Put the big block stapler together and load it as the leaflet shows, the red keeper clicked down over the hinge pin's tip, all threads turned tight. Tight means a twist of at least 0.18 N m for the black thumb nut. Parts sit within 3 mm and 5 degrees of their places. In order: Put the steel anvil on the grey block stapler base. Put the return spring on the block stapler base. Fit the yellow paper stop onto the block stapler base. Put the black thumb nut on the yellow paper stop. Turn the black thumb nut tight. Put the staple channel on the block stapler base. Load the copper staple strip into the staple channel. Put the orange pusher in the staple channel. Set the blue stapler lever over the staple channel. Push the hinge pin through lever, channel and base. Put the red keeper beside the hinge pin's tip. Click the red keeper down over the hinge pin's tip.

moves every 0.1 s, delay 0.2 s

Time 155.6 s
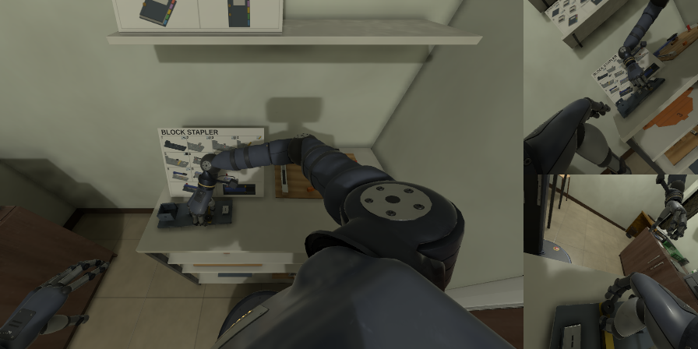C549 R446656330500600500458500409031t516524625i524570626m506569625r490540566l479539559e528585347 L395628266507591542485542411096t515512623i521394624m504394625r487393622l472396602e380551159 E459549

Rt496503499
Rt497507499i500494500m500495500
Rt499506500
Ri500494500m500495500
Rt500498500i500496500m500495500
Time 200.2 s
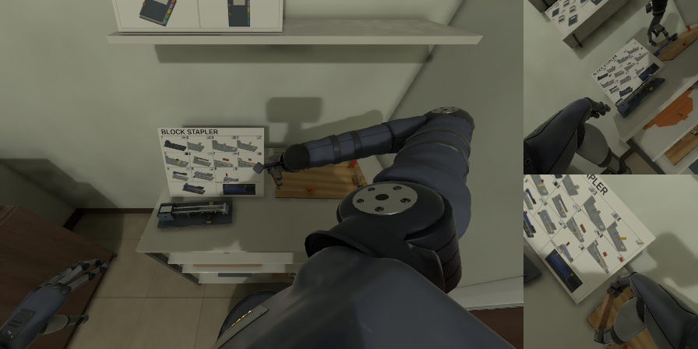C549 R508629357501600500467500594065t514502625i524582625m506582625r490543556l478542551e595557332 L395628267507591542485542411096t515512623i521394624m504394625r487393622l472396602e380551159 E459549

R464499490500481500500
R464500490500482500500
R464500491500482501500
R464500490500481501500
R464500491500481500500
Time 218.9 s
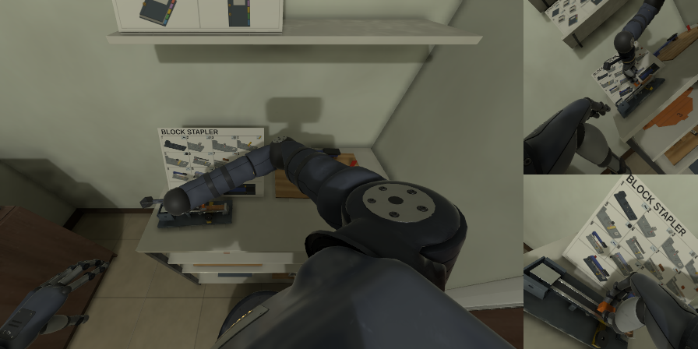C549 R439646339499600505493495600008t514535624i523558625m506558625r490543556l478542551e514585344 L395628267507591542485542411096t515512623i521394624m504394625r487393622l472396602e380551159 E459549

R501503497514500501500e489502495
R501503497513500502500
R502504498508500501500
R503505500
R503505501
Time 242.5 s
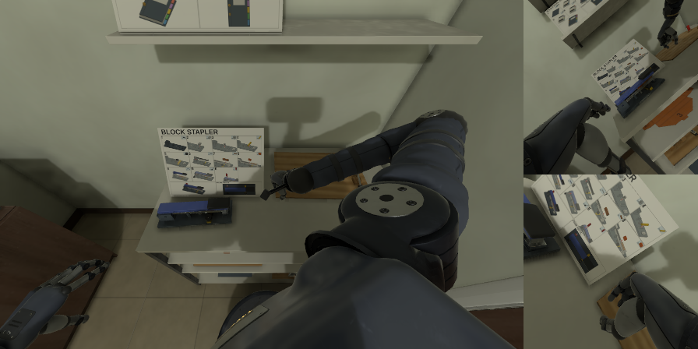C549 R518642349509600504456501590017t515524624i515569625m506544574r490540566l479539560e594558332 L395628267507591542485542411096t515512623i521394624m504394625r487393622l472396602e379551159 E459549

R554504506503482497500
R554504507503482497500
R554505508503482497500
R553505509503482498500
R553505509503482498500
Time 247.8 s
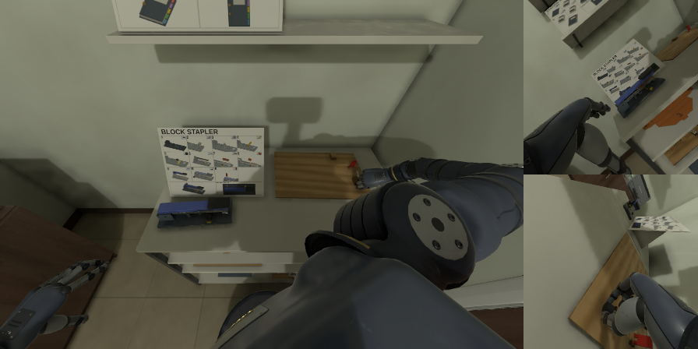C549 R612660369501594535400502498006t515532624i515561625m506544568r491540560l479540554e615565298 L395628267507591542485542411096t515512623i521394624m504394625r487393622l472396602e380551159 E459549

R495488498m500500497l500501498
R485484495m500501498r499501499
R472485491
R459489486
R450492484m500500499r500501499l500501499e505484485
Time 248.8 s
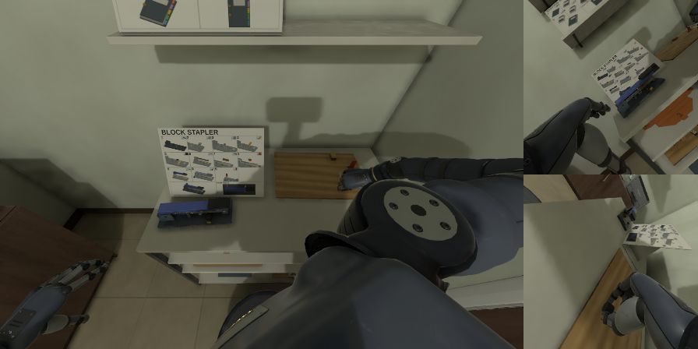C549 R583652360502594535400502499006t515532624i515561625m507545563r490542556l478542550e618552290 L395628267507591542485542411096t515512623i521394624m504394625r487393622l472396602e380551159 E459549

R446495482e493486521
R446495483e490486528
R449496484
R454496486
R457496486
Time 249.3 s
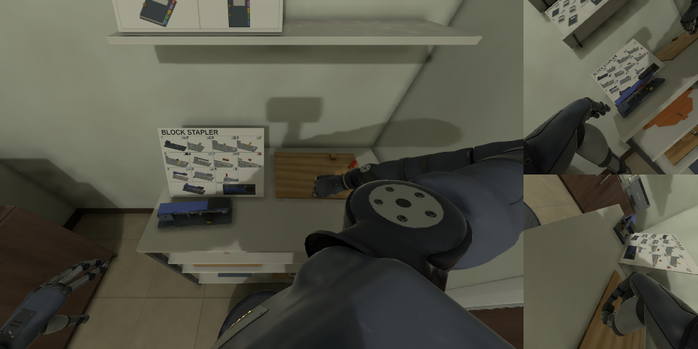C549 R554649351501594535400502499006t515532624i515561625m507545563r490542556l478542550e615544300 L395628267507591542485542411096t515512623i521394624m504394625r487393622l472396602e380551159 E459549

R456496486e478496537
R454496484e480505532
R451496484
R448496483499500500500
R447495483497500501500
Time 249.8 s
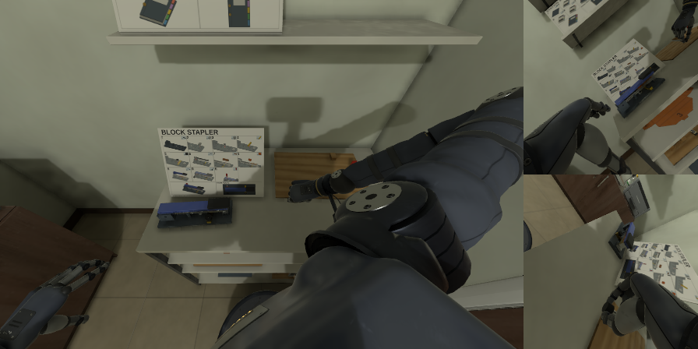C549 R530647343501594535400502499006t515532624i515561625m507545563r490542556l478542550e605541319 L395628266507591542485542411096t515512623i521394624m504394625r487393622l472396602e380551159 E459549

R447495483496499501500
R447495482496499500500
R446494481495499500500
R447494481495499500500
R448495480495499500500
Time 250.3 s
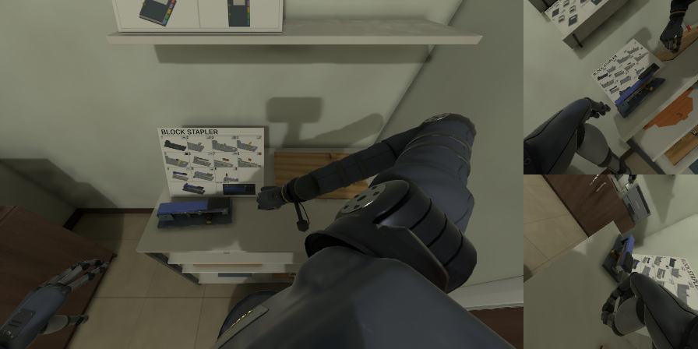C549 R501645333501595530400501498006t515532624i515561625m507545563r490542556l478542550e596562330 L395628267507591542485542411096t515512623i521394624m504394625r487393622l472396602e380551159 E459549

R448495479495500501500
R448494477495500501500
R448494477496499500500
R449494477496499500500e442531506
R449494477495499500500
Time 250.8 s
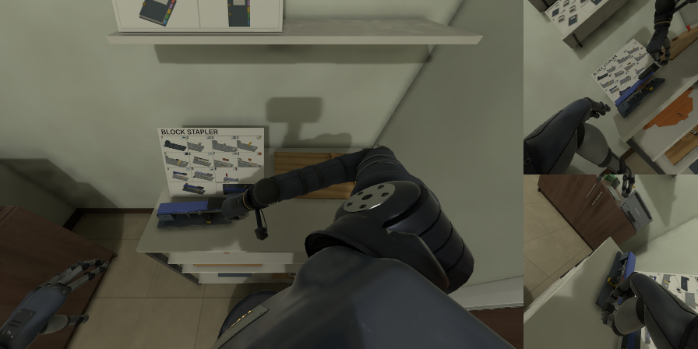C549 R473642322500598521400501497006t515532624i515561625m507545563r490542556l478542550e574588337 L395628267507591542485542411096t515512623i521394624m504394625r487393622l472396602e380551159 E459549

R449494477495499500500
R448495478495500501500
R448496479495500501500
R447501483496499500500
R447507488496499500500
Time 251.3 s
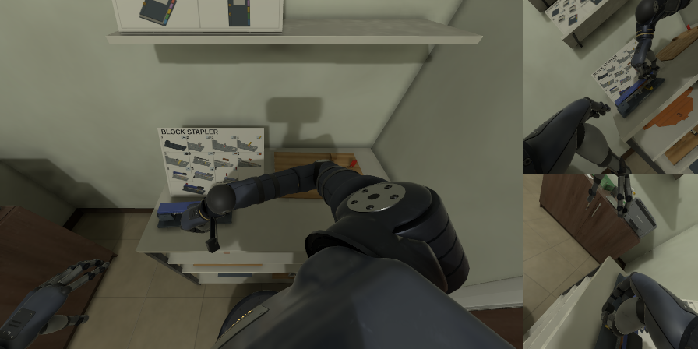C549 R445640309500599512400501495006t515532624i515561625m507545563r490542556l478542550e542602337 L395628267507591542485542411096t515512623i521394624m504394625r487393622l472396602e380551159 E459549

R448513496495499501500
R450519503495500501500
R457522507496500501500
R467521507497500501500
R479517505t504527489r500501500
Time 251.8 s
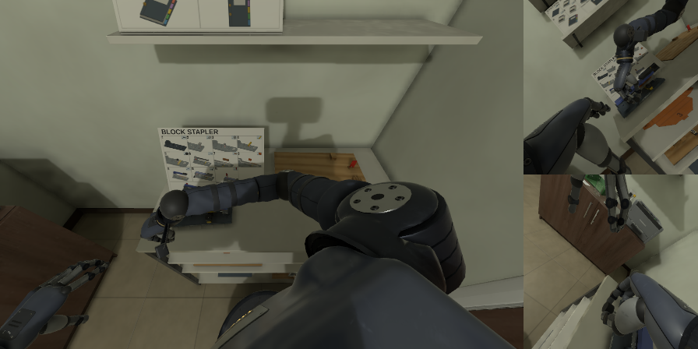C549 R417645304501600503400501494006t515532624i515561625m507545562r490542556l478542550e516606331 L395628267507591542485542411096t515512623i521394624m504394625r487393622l472396602e380551159 E459549

R491513503499500501500
R499508502
R501503501
hold
hold
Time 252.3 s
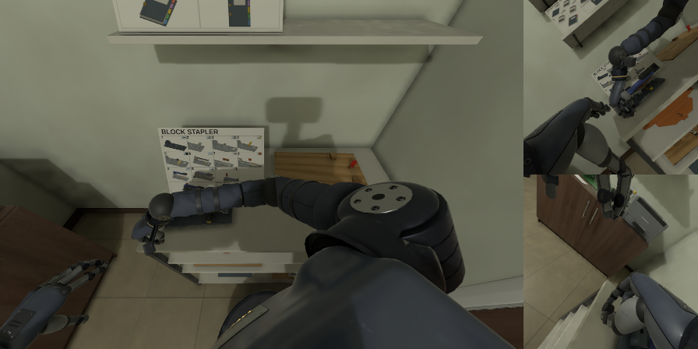C549 R407653306501600500400500493006t516532624i515561625m507545562r490543556l478542550e509607327 L395628267507591542485542411096t515512623i521394624m504394625r487393622l472396602e380551159 E459549

hold
R500501504505499501500
R499503508509499501500
R499503509508499501500
R499502507
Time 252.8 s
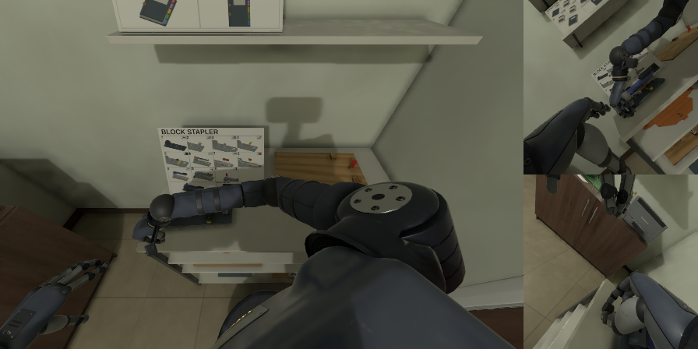C549 R407653308499600505400500492006t516532624i515561625m507545562r490543556l478542550e509607327 L395628267507591542485542411096t515512623i521394624m504394625r487393622l472396602e380551159 E459549

R500501507503500500500
R500501507504500500500
R500501506503500500500e499496503
R500500505
R500499505
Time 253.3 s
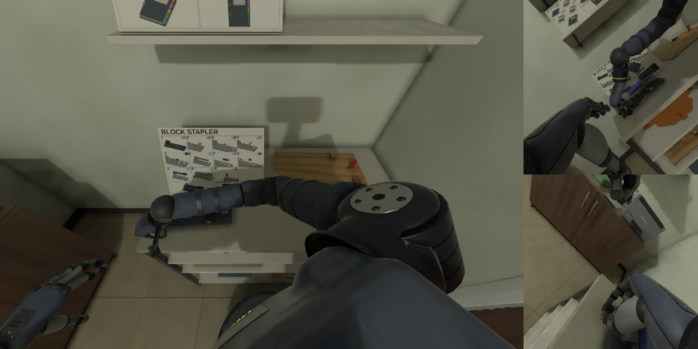C549 R406654312499599513400500492006t516532624i515561625m507545562r490543556l478542550e509606327 L395628267507591542485542411096t515512623i521394624m504394625r487393622l472396602e380551159 E459549

R500499504
R500497503497500500500
R500496503495500500500
R500496503493500500500
R500496502493500499500
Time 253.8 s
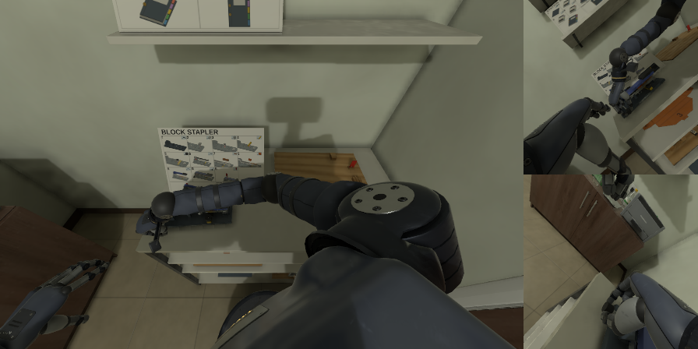C549 R406654314499599511400500492006t516532624i516561625m507545562r490543556l478542550e509605328 L395628267507591542485542411096t515512623i521394624m504394625r487393622l472396602e380551159 E459549

R500496503494500499500
R500496504495500500500
hold
hold
hold
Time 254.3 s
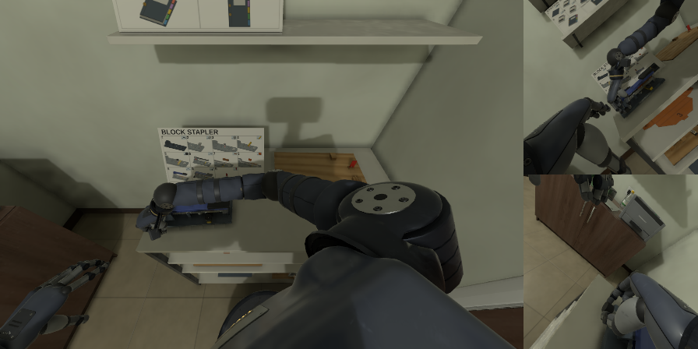C549 R406652315500600500400500492006t516532624i516561625m507545562r490543556l478542550e509604330 L395628267507591542485542411096t515512623i521394624m504394625r487393622l472396602e380551159 E459549

R500500502
R500500505
R500500507
R500500506
R500500508
R500500509
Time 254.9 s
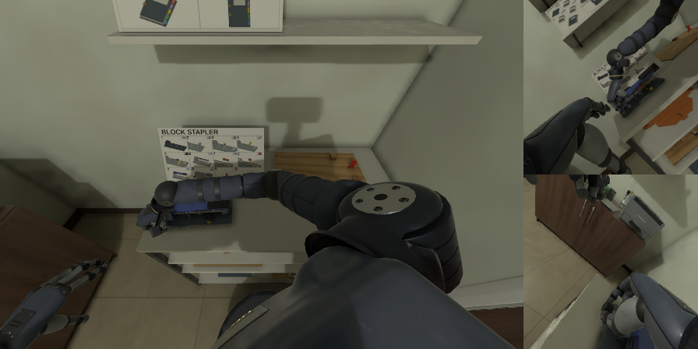C549 R406652316500600500400500492006t517532624i516561625m507545562r490543556l478542550e509603330 L395628267507591542485542411096t515512623i521394624m504394625r487393622l472396602e380551159 E459549

R500500508
hold
hold
hold
hold
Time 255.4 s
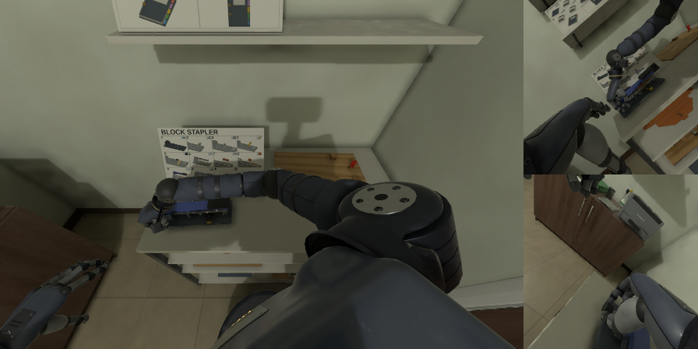C549 R406652319500600500400500492006t516532624i516561625m507545562r490543556l478542550e509603331 L395628266507591542485542411096t515512623i521394624m504394625r487393622l472396602e380551159 E459549

R500500504
R500500507
R500500509
R500500508
R500500507
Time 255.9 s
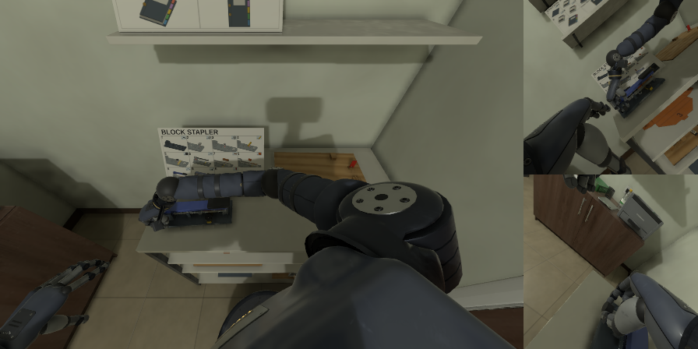C549 R406652321500600500400500492006t516532624i516561625m507545562r490543556l478542550e509602331 L395628267507591542485542411096t515512623i521394624m504394625r487393622l472396602e380551159 E459549

R500500505
R500500504
R500500504
R500500505
R500500506
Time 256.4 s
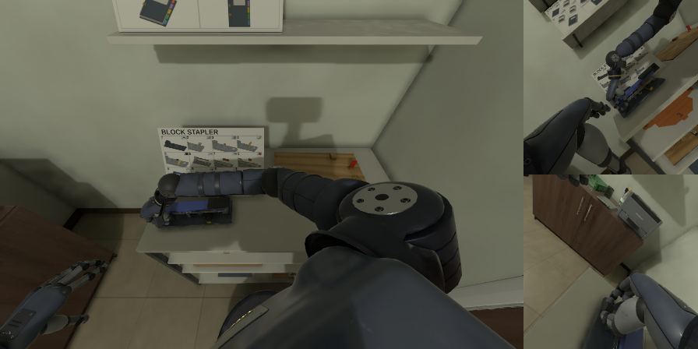C549 R406652324500600500400500492006t516532624i516561625m507545562r490543556l478542550e509602332 L395628267507591542485542411096t515512623i521394624m504394625r487393622l472396602e380551159 E459549

R500500507
R500500506t502526490
hold
hold
hold
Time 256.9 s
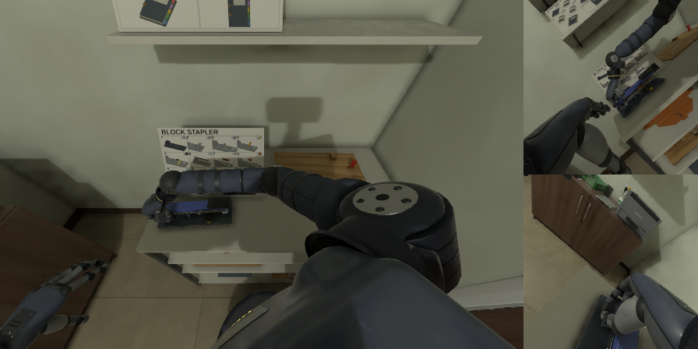C549 R406652327500600500400500492006t516532624i516561625m507545562r490543556l478542550e509601332 L395628267507591542485542411096t515512623i521394624m504394625r487393622l472396602e380551159 E459549

hold
R500500502
R500500504
R500500504
R500500503
R500500503
hold
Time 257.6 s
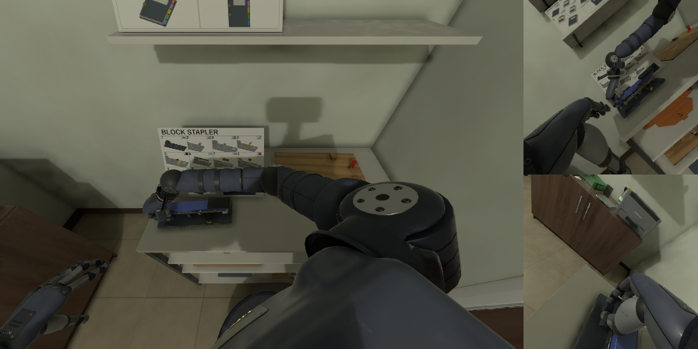C549 R405652328500600500400500492006t516532624i516561625m507545562r490543556l478542550e509601332 L395628267507591542485542411096t515512623i521394624m504394625r487393622l472396602e380551159 E459549

hold
Rt501514496i502487496
Rt499500500i500499500
Rt500499500i500501500
Rt500498500i500503500
Rt500497500i500503500
Rt500496500i500503500
hold
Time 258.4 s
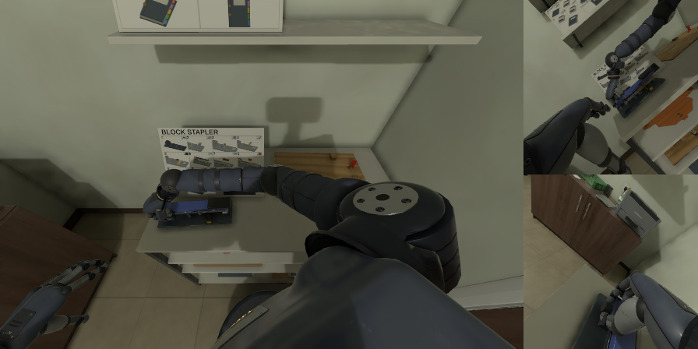C549 R405652328500600500400500492009t516530624i516563625m507545562r490543556l478542550e509601332 L395628267507591542485542411096t515512623i521394624m504394625r487393622l472396602e380551159 E459549

hold
Rt499498500
Rt499498499
R501497500
R501493500
R505487500t499500500
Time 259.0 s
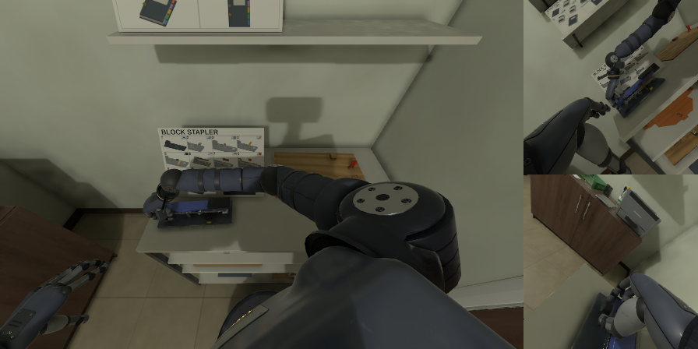C549 R405652328500600500400500492015t517526624i516567625m506545562r490543556l478542550e509601332 L395628267507591542485542411096t515512623i521394624m504394625r487393622l472396602e380551159 E459549

R513482500t499501500
R525478499
R537477498t500501501m500499504r500499502l500498503
R546478499t500500501i500501500m500499506r500498506l500499503
R550479501i499501500m500501507r500499505l501498506e547491515
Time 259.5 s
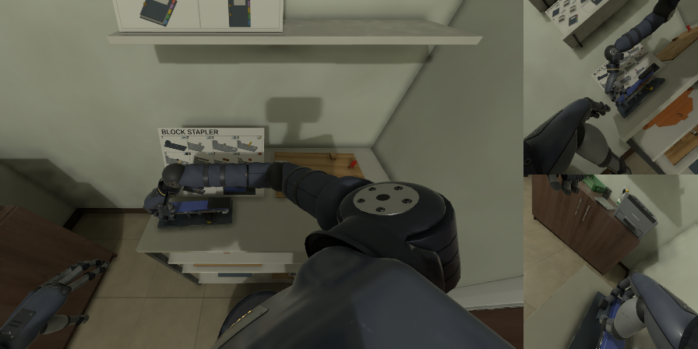C549 R411645328499600500400499492016t516525623i516567625m506545562r490543556l478542550e515599336 L395628267507591542485542411096t515512623i521394624m504394625r487393622l472396602e380551159 E459549

R552483504i499501500m500500506r500499503l500499503e549488513
R553488509499500499500m500500505r500500502
R553493514499503499500m500499504r500500502l500500502
R552497518499507499500r500500502
R552499521499510499500r500500502
